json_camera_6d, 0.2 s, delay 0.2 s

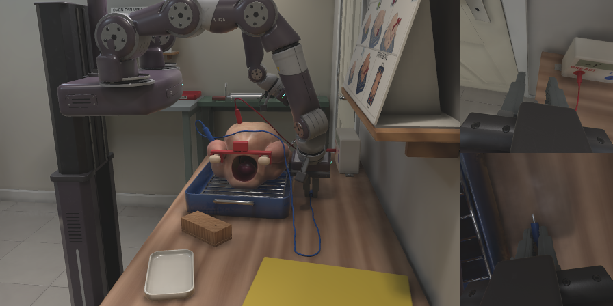R 216 101 1142, 13 76 64, 97 4 -24, 11. L 276 -151 1523, 81 58 11, -13 35 -93, 34. Base. Camera 1283, -2 -96 -27
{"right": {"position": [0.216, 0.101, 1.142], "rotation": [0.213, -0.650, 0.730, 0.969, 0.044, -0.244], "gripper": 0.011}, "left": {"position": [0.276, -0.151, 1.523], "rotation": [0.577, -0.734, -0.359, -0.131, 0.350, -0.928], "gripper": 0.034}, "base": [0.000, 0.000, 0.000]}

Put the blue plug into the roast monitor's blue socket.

{"right": {"position": [0.216, 0.072, 1.130], "rotation": [0.248, -0.641, 0.726, 0.961, 0.069, -0.268], "gripper": 0.000}, "left": {"position": [0.277, -0.150, 1.523], "rotation": [0.578, -0.733, -0.359, -0.131, 0.350, -0.927], "gripper": 0.034}, "base": [0.000, 0.000, 0.000]}
